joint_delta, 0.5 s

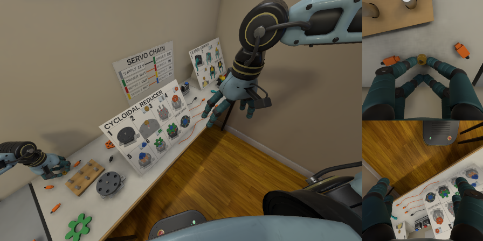R joints -5 134 27 127 -44 77 135, 344 -224 350, 0 0 -100, 0 100 0, 112, tips 19 -66 131, 19 66 131, -19 66 131, -19 -66 131. L joints 68 68 -94 76 -97 60 135, 485 475 18, 9 6 -99, -55 84 0, 14, tips 18 14 131, 19 -17 131, -19 -5 131, -19 8 131. Torso joints 732. Base. Camera 127 -20 629, 63 -17 -76, -26 -96 0

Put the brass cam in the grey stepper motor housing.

R500501501500500500500500 L495476508446560544439486t500498499i500504499m500504499r500496499 B500500500
